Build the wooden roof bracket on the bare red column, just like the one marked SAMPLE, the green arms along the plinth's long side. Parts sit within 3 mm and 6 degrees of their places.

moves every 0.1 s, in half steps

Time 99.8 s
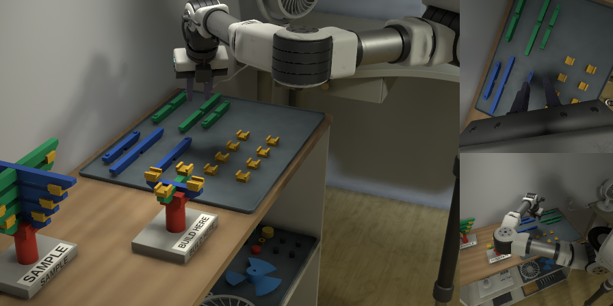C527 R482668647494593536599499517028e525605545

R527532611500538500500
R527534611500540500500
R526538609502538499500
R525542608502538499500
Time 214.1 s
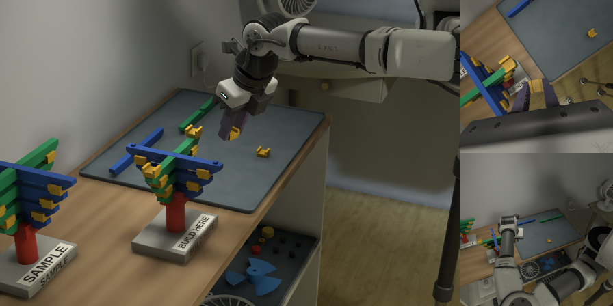C527 R499655572473593527569499572025e588591506

R497476402500460500500
R497480404498460501500
R499486414498464501500
R499494427500472500500
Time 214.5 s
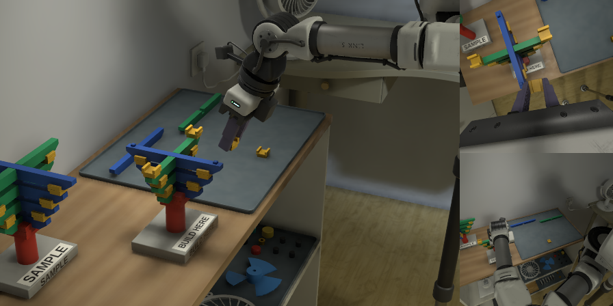C527 R499652555468593519550500587025e599588506

R499504448500482500500
R500512468
R501512489
R499508498
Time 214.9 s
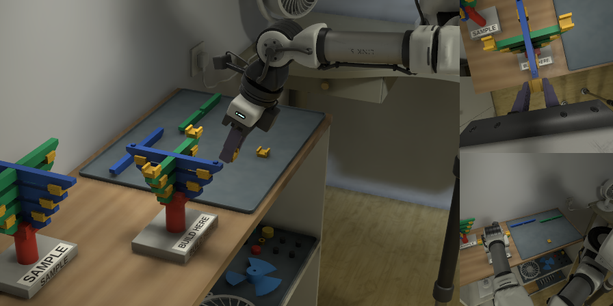C527 R499653546466593515540500592025e602589505

hold
R500500500500498500500
hold
hold
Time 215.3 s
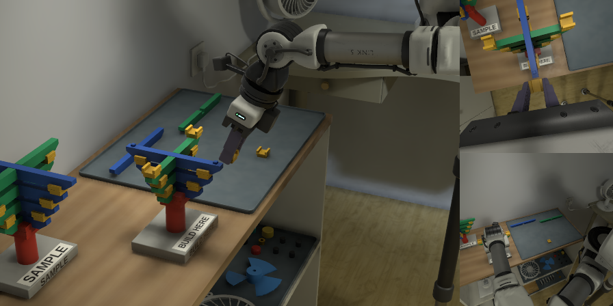C527 R499653546466593515540500592025e602588505

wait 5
R487502506
R476504510
R468506513
R472506511
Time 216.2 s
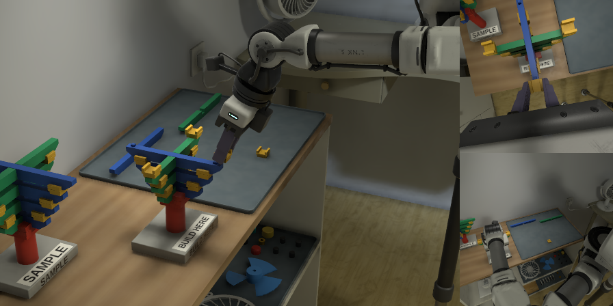C527 R496654547466593515539500592025e598589505

R482504508
R492504503500500500500
R498506501
R500506500
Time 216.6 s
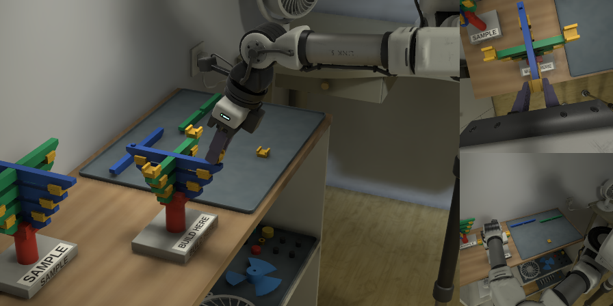C527 R492655548466593515540500592025e595589505

R500506500
R500506500
hold
R500502500
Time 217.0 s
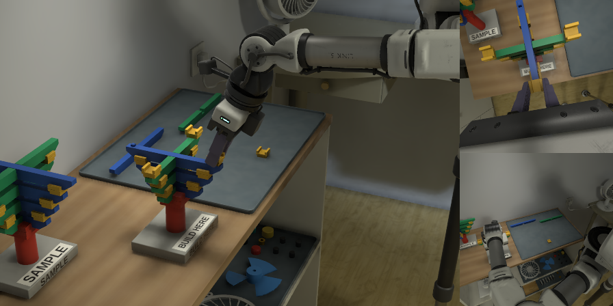C527 R492656548466593515540500592025e595589505

hold
hold
R500500500500500500515
hold
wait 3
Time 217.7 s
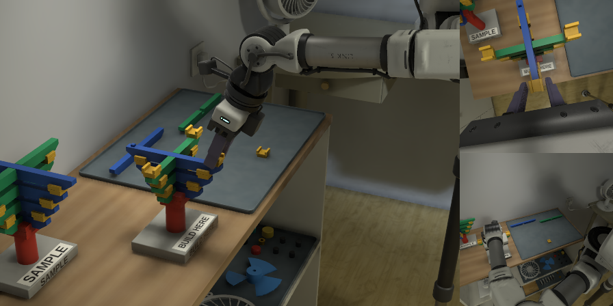C527 R492656548466593515540500592040e595589505

hold
R500494500
R500482500
R503464508500504500500
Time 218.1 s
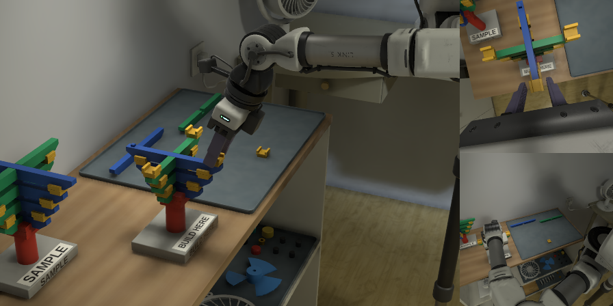C527 R492655548466593515540500592040e595589505

R507444521500512500500
R513444544500522500500
R520460571500532500500
R524486591499538498500
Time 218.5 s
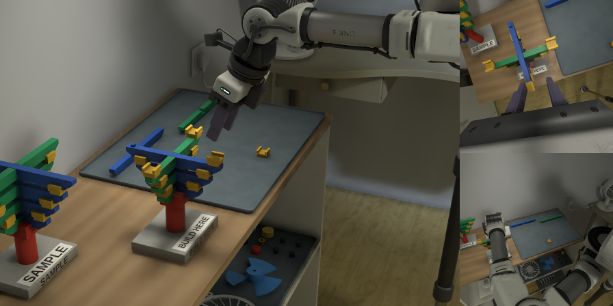C527 R495645556468593519551500586040e595586506

R527506599499542498500
R527518599500542500500
R526526597502542499500
R525532595502542499500
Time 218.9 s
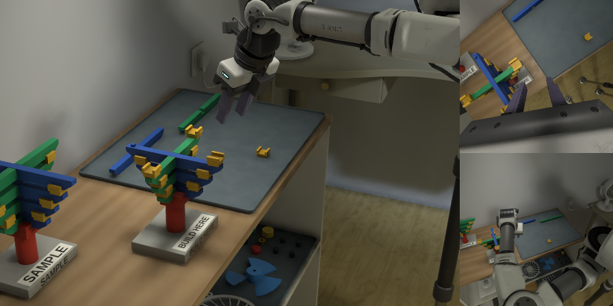C527 R500647576475593527574500568040e587588507

R527536592500542500500
R526538590500542500500
R525540589500540500500
R525544589502540499500
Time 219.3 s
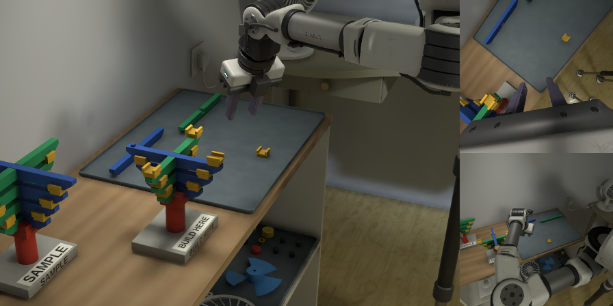C527 R505655594484593533590499544040e575593508

R525546587500540500500
R527548586500542500500
R526550584500542500500
R525554582500542500500
